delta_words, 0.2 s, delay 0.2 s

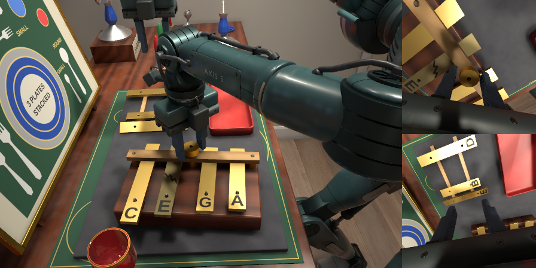R -121 285 669, 0 100 0, 100 0 -9, 45. L -44 404 445, -1 100 0, 80 1 60, 40. Base. Camera 504, -4 64 77, 100 6 0

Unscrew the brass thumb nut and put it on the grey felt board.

R right 0 L right 0 cw 50 B500500500
